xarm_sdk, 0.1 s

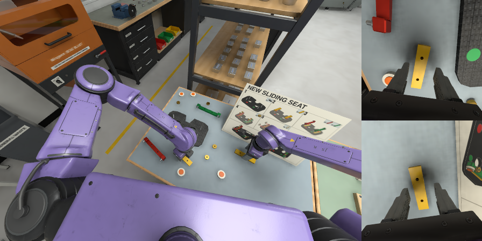R 364 -309 36, 0 0 -100, 91 -41 0, 52. L 303 25 36, 0 0 -100, 82 -57 0, 52. Base. Head 9 58. Camera 118 11 677, 52 8 -85, 16 -99 0
right.set_servo_cartesian([363.7, -308.6, 36.4, 180.0, 0.2, 65.8])
right.set_gripper_position(471)
left.set_servo_cartesian([303.2, 25.1, 36.5, -179.9, 0.2, 54.9])
left.set_gripper_position(474)
base.move(0.0, 0.0, 0.0)
head.move(9.0, 58.1)

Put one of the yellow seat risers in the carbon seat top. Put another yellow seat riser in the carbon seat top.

right.set_servo_cartesian([363.0, -309.3, 34.8, 180.0, 0.2, 65.8])
left.set_servo_cartesian([303.4, 24.9, 34.9, -180.0, 0.2, 55.0])
